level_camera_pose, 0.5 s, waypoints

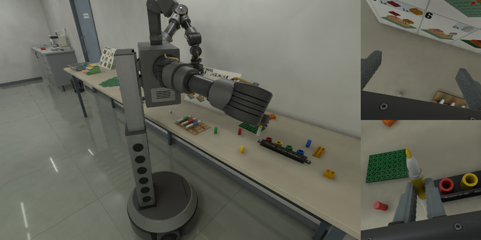R 402 478 816, 55 65 51, 68 0 -73, 14. L 101 408 1371, -1 100 0, 74 0 -67, 110. Base. Camera 606, -1 48 88, 100 2 0
R601620454555565551568500427014 L525602593499600500574500433110 B500500500

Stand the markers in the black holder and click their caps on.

R619619442564546561569501427000 L525602593500600500574500433110
